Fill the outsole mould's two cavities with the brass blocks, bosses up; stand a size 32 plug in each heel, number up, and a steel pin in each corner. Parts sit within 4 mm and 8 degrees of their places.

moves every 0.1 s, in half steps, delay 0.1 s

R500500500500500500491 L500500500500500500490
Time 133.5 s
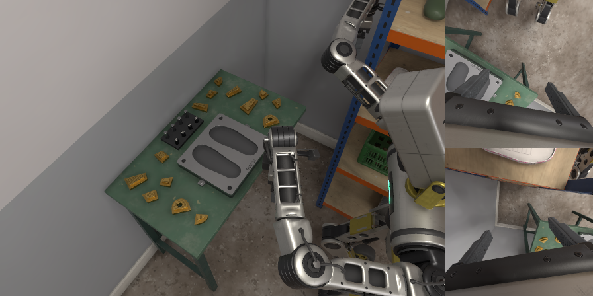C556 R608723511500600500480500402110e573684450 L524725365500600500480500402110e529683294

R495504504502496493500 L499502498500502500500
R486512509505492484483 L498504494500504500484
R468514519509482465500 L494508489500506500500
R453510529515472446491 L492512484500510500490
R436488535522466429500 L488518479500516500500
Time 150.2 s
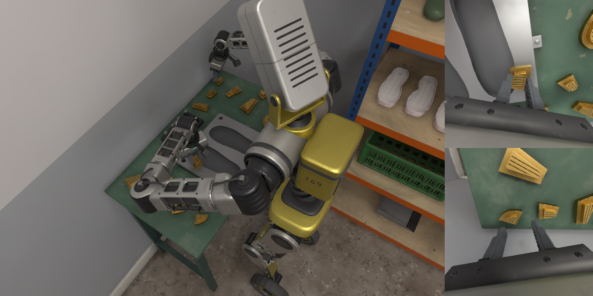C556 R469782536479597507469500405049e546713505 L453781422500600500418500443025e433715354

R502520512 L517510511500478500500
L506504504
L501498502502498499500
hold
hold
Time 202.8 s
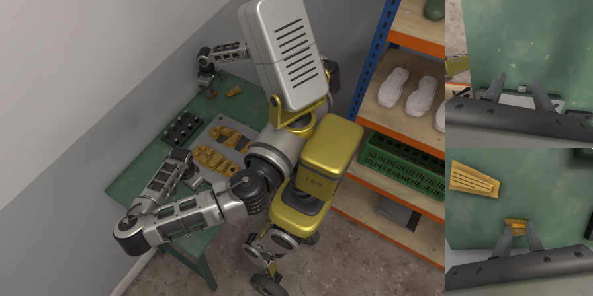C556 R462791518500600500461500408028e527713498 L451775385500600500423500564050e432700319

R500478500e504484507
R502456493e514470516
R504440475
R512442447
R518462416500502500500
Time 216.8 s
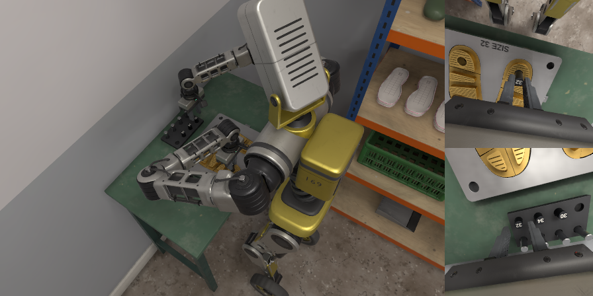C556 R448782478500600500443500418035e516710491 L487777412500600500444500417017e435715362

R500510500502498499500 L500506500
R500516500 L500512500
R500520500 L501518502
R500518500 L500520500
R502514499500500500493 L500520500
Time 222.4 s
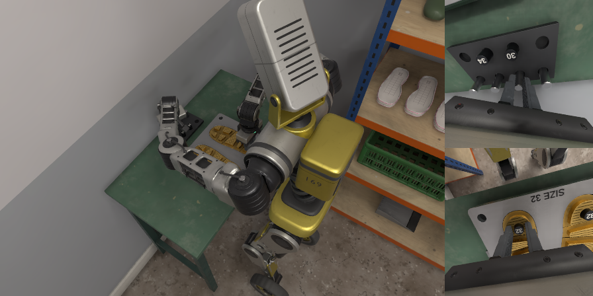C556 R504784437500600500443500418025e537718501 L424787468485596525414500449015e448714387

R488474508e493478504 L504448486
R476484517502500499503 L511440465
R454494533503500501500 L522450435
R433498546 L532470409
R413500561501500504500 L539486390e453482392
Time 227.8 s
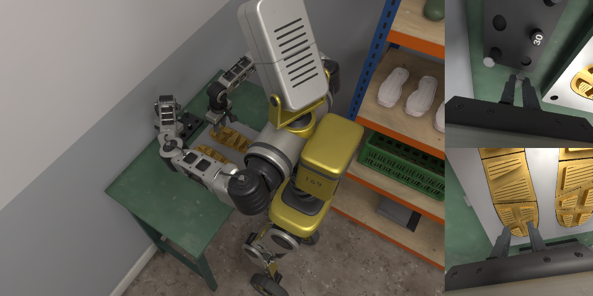C556 R475779458496600503443500418033e532710501 L423786443489598481585500448015e448716386

R481500506 L523468475524520458500
R462500513501500502500 L532488464535530442500e455518405
R431500526 L536498456545536434500e467532397
R403500539503500503500 L540496455553536433500
R385498546504500505500 L540492455558532436500
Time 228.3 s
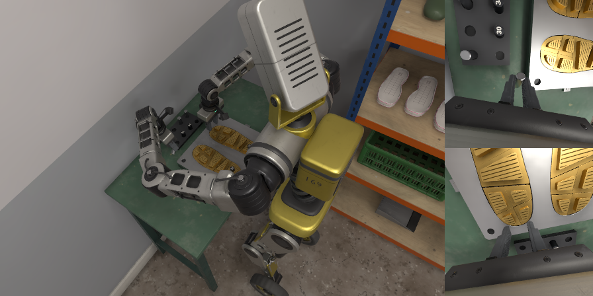C556 R464779463495600503443500418033e528710499 L431780435532594507566483426015e437719366

R379498548504500507500 L536490456560528441500
R383498546 L528490465554522454500
R392500543504500505500e433494438 L521494474540514468500
R420500531504498505500 L512506485521508482500
R448498522 L504516494508504493500
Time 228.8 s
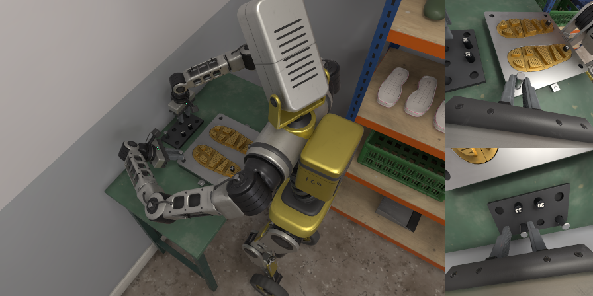C556 R434779475491599506443500418033e510710486 L438778425571562533544498410015e439730349

R476498510501500504500 L503512501
hold
hold
hold
R499514503500500500497 L499502498501498497500
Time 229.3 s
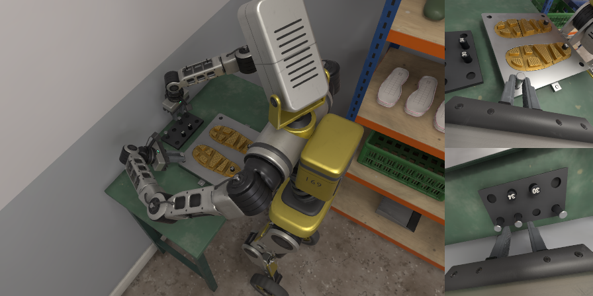C556 R430779476490599507443500418033e506710481 L438780425572561533543499410015e440732350

R499528503 L497506499
R498534501500500500496 L497512499
R500532500 L500514500
R500526500 L502514499
R500518500 L500512500
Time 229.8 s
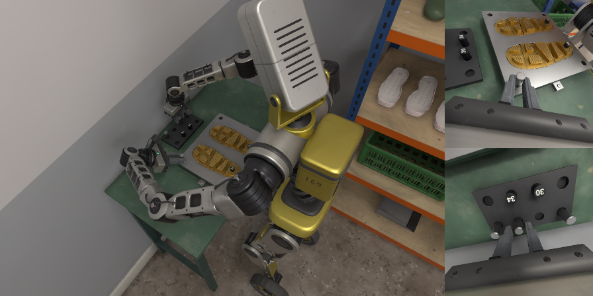C556 R430786477490599507443500418026e505713479 L438782425572560534544499410015e441733350

R500508500 L500508500
hold
hold
hold
R500500500500500500484 L500502500500500500510
L500502500500500500508
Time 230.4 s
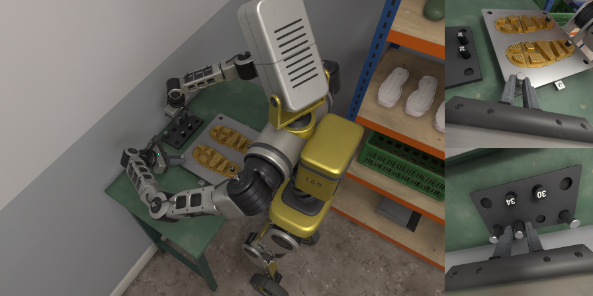C556 R430788477490599507443500418026e505714478 L438784425572560534544499410015e441733351

hold
hold
R500498500 L500494500
R500484500 L500474500
R500466500 L498452501
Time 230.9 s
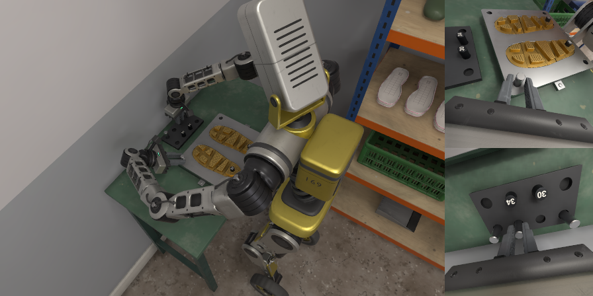C556 R430788477490599507443500417015e505714478 L438783425572560534544499410023e441733351

R507448502 L499448503501502502500
R515440501 L498460505503504508503e487480492
R530450502 L489480518507508521500e488478502
R547468501 L482498534512516536504
R566486503e552486554 L472506549514528554500
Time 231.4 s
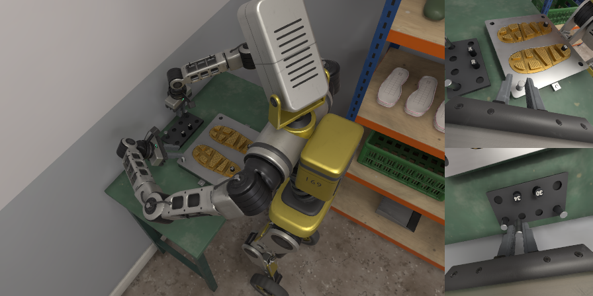C556 R434775477489599507443500417015e509709485 L436774428567566534539507408030e438729348

R582496504e564490557 L464508561515536569503
R594502504e572492556 L457508567513544576500
R601502504 L456508568507550578500
R596500503 L454506569501554578500
R588502504 L453502567493554574500
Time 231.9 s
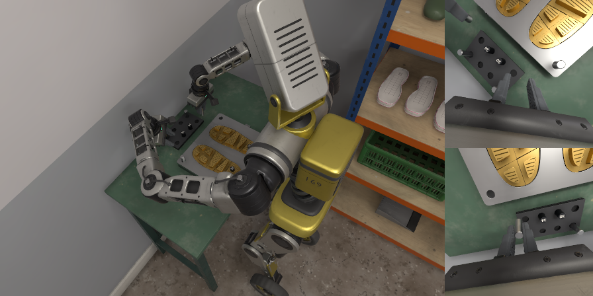C556 R458774478489599507443500418015e527706500 L426776445525594524488528405033e437721362

R573510503 L457500559488550565500
R558520502 L464502550486542553500
R539530502 L476514534487530536500
R522536501 L486522520491518522500
R509524501 L492518509496508512500
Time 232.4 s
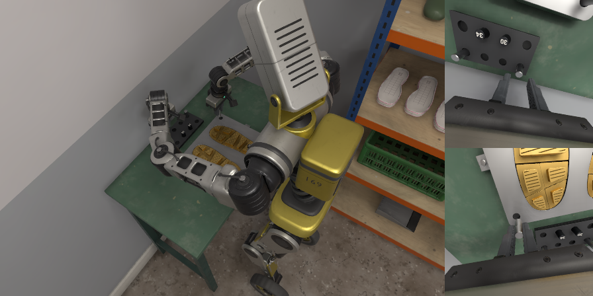C556 R473778478490599507443500417015e542707505 L417777458486598512445503417033e443714381

hold
R500500500
hold
L500504500500500500497
R500504500 L499514498499498498500
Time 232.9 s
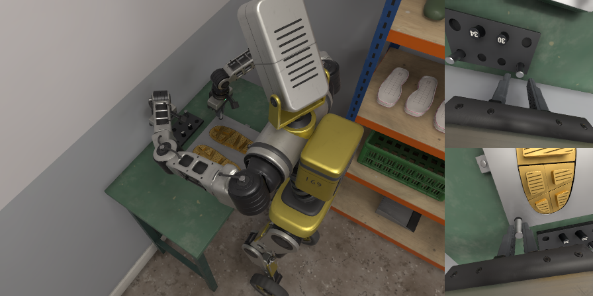C556 R474781478490599507443500418015e542708505 L417779458482598512443500418033e445714383

R502510499 L501526497501498497494
R502514499 L502532499
R500514500 L500532500
R500512500 L500526500
R500512500 L500518500
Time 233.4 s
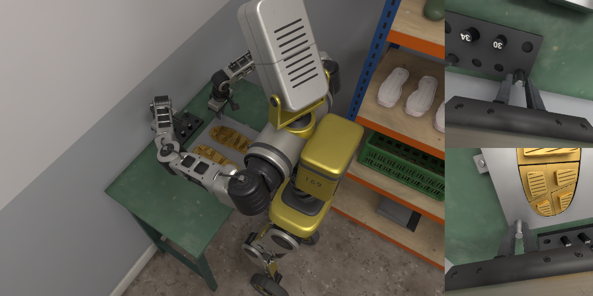C556 R474783478490599507443500417015e542710505 L417786458483598512444501417026e447717384

R500508500 L500508500
hold
hold
R500502500500500500510 L500500500500500500484
R500502500500500500508
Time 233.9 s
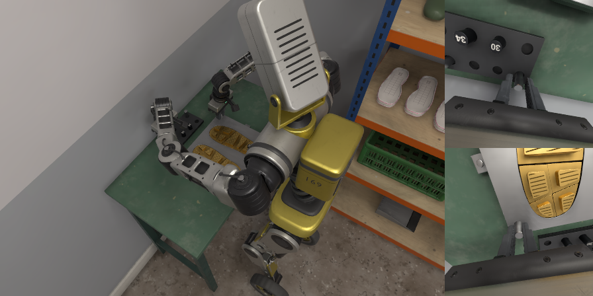C556 R474785478490599507443500418016e542710505 L417788458483598512444501417024e448718384

hold
hold
R500486500 L500492500
R500462500 L500478500
R498452501 L503458497500504500500e479476488
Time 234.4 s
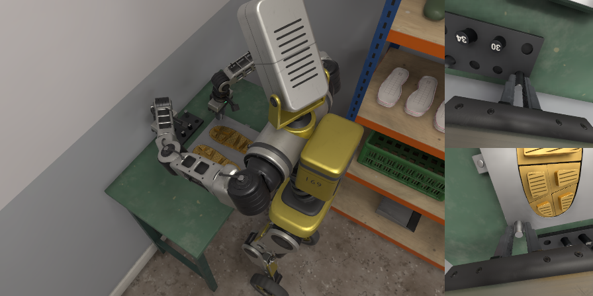C556 R474783478490599507444500417023e542710505 L417787458483598512444501417015e447718384

R498462501 L511440490500510500500
R492478501500498500503 L525436475500520500500
R484492501501494502500 L545440459500534500500
R472498505501490504503e482492496 L565456442499550498500
R463500508504488505500 L581480426497562499500
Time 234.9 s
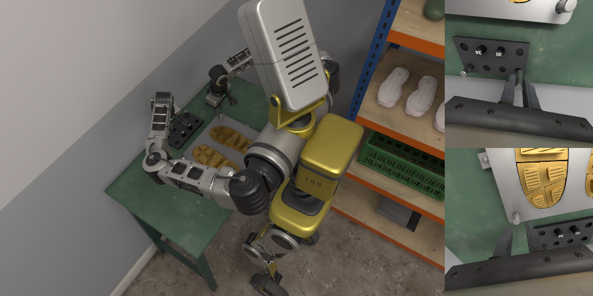C556 R472776479488599507446500416029e542707506 L424772452485598516428500430015e438712373

R455500509504486505504 L592498416497570499500
R444500510504482505500 L597502412499574498500e479502408
R439498512504480507500 L599502411499576498500e484494417
R436498511503478509500 L600502409499576498500
R434500512503478509500 L600502409497576499500
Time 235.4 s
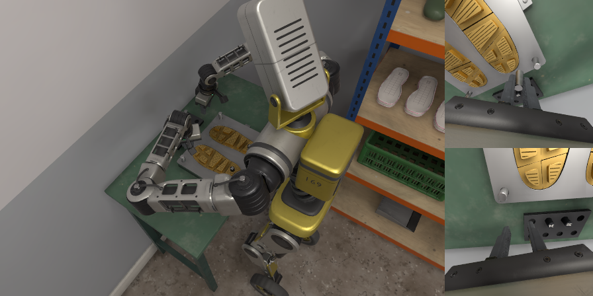C556 R458776481482598508460500408033e534706503 L448770429498598521401500488015e431712350

R436500511503480508500 L600502409497576499500
R438500510503482508500 L598502410499576498500
R443498511503482508500 L598500410499576498500
R451498510503484508500 L590512417499568498500e504498467
R460500507502486506500 L574532431499558498500
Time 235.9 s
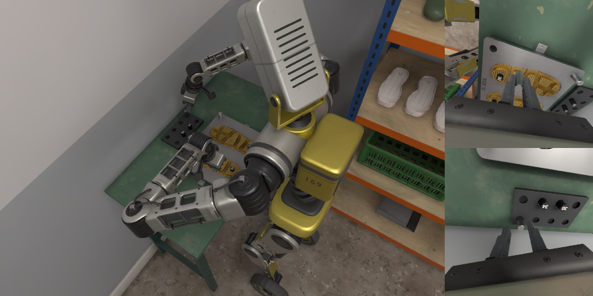C556 R441776485474596506477500403033e525708498 L474771404511598517416500554015e431711334

R472508505501490504500 L554544448500544500500
R482520502501494504500 L537546466500528500500
R490522501 L521534482498514501500
R496514501 L508516493500506500500
L501502497500502500500
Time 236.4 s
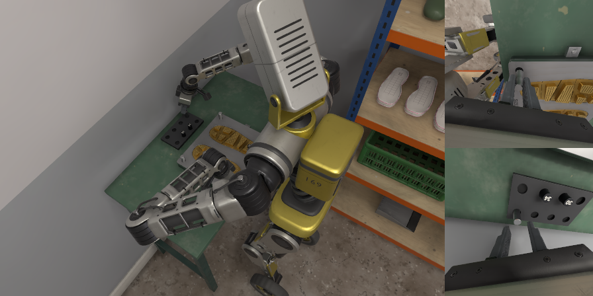C556 R435779486471596505484500401033e521710495 L485780394516598513435501576015e433716330

hold
hold
hold
R500512500498500501497 L498504501
R502524499498500501492e497506497 L498510501
R502532499 L500514500
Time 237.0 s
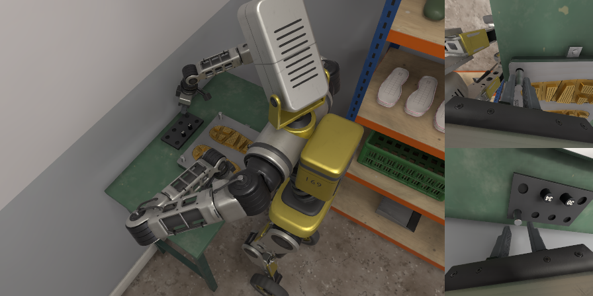C556 R435780486471596505483500401030e521711495 L485781394516598513435500576015e433716330

R500530500 L500514500
R499526498 L500514500
R500518500 L500512500
R500510500 L500508500
hold
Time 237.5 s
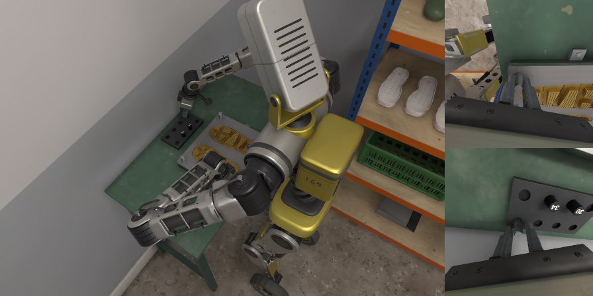C556 R436787486471596505483500401025e520714493 L485784394516598513435501576015e434718330

hold
hold
L500500500
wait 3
R500498500500500500485 L500500500500500500510
L500500500500500500508
R500500500
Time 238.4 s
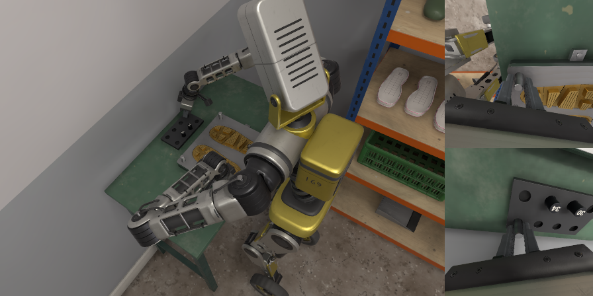C556 R436787486471596505483500401015e520714493 L485784394516598513435501576023e434718330

hold
R500494500 L500492500
R500480500 L500468500
R506462498500496500500 L498454501
R520444491500486500500 L494462500
R544434479500472500500 L487478498498500501512
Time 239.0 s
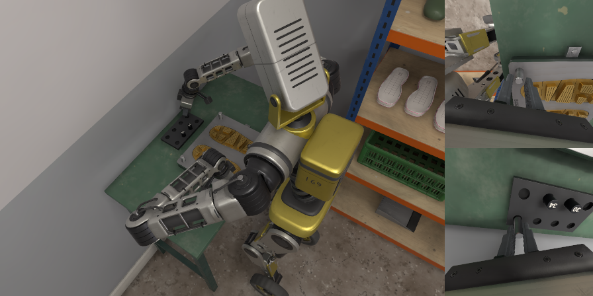C556 R436784485471596504485500401015e521712494 L484779394516598513435500576023e433715330

R576438463499454498500 L475490496497500503500
R602452451499438498500e581470546 L465498495496500506512
R616476444500426500500e588480540 L451500493496500506500
R622494442500422500500e587486532 L444498490494500506513
R625504439499422498500 L439494487494500506500
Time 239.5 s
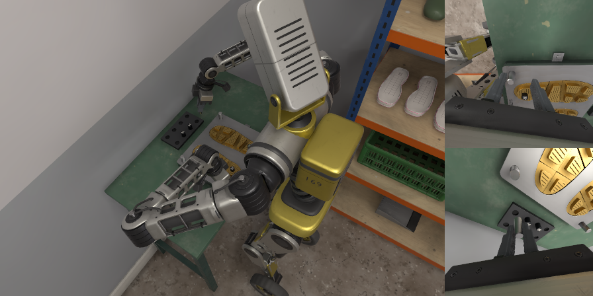C556 R457770475471595492530501404015e539705505 L477776393513599510435500576047e432711327

R625502439499422498500 L436486486492500509500
R627502440499422498500 L435476484492500509500
R628502442499422498500 L441468482492500509500
R628502442499422498500 L447466482492500509500
R627510444499422498500e553494501 L456470483494500508500
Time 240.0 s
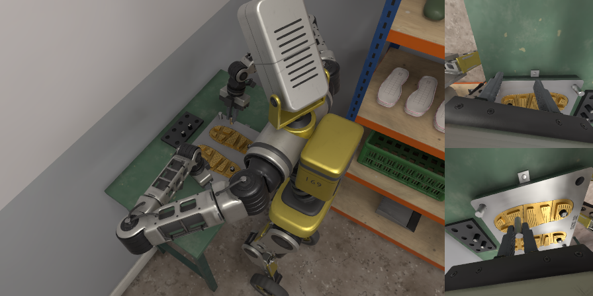C556 R490770459484596476585501447015e559703509 L460771389506600504435501576060e432704320

R622530448499426498500e542500498 L466476486496500506500
R605544454497436499500 L473482490498500505500
R575548466497454499500 L481488494497500503500
R544538481500474500500 L490494495
R519518494502488499500
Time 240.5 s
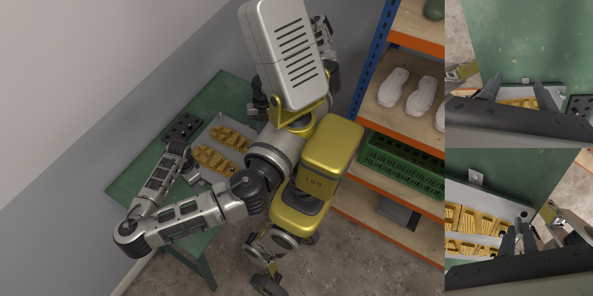C556 R518778446501595470600500504015e569705508 L452765386501600500435500576060e433699317

R506504498 L500500500
hold
hold
R498504501
R498510501
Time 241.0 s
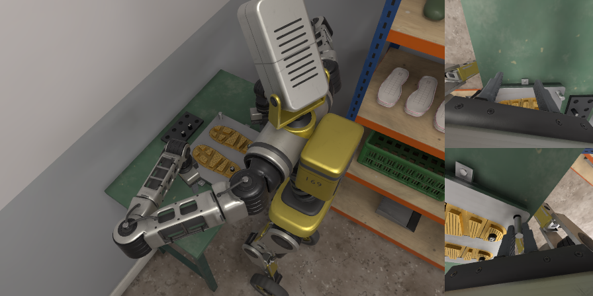C556 R521780445503596471600500510015e569706508 L451765386500600500435500576060e433699317

R500514500
R500514500
R500512500
R500512500
hold
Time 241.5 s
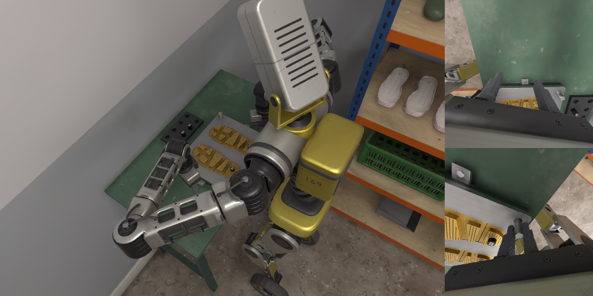C556 R521784445503596471600500510015e569707508 L451765386500600500435500576060e433699317

hold
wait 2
R500502500499500498510
R500502500499500498508
hold
hold
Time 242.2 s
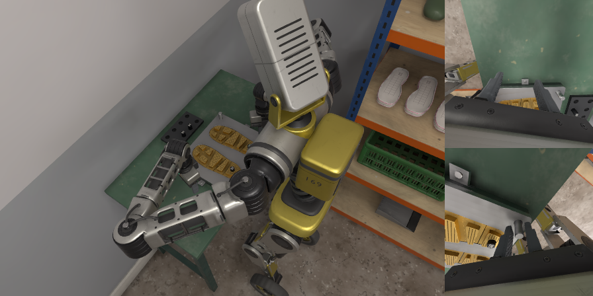C556 R521785445504596471600499510023e568708508 L451765386500600500435500576060e433699317

R500486500
R500462500
R499454504
R495464510501500502500
R483480531505500502512
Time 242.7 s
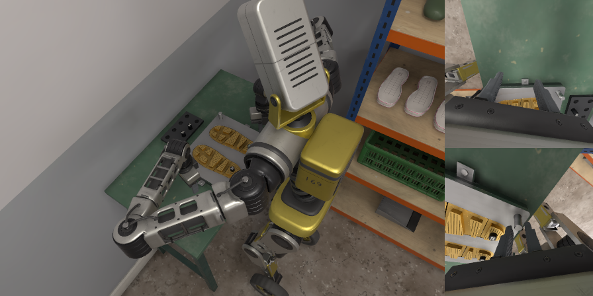C556 R521778446504596471600499510023e570705508 L451765386500600500435500576060e433699317

R466492562511500502500
R458492594520500502524
R463482614526500502500
R480468610527500504513
R506456591525500504500
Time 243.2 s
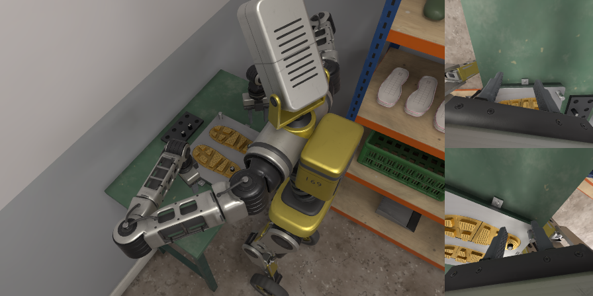C556 R513774465502599484600500510047e572701509 L451765386500600500435500576060e433699317

R519456563522500501500
R519468538515500501500
R511482520509500501500
hold
hold
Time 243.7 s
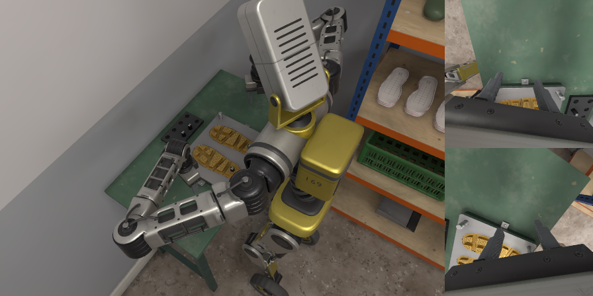C556 R516765480500600500600500510060e582696507 L451765386500600500435500576060e433699317

hold
hold
hold
R502502499
hold
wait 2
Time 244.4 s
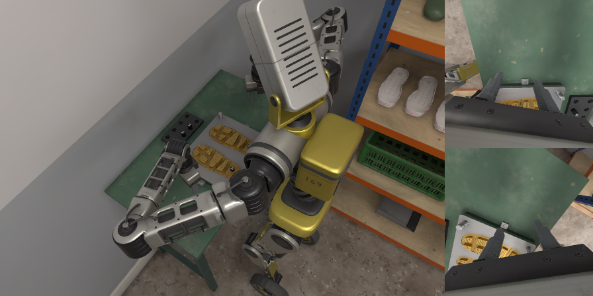C556 R516765480500600500600500510060e582696507 L451765386500600500435500576060e433699317

hold
hold
hold
hold
hold
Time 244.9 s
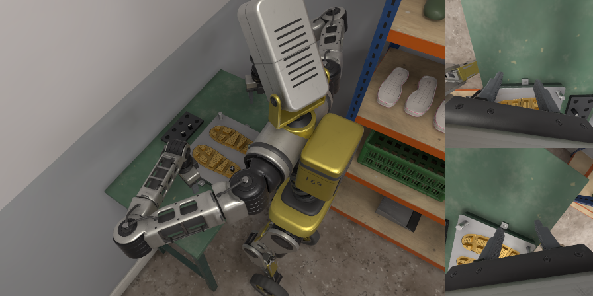C556 R516765480500600500600500510060e582696507 L451765386500600500435500576060e433699317

hold
hold
hold
hold
hold
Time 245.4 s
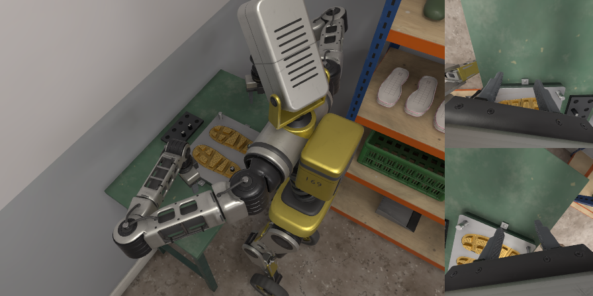C556 R516765480500600500600500510060e582696507 L451765386500600500435500576060e433699317

done
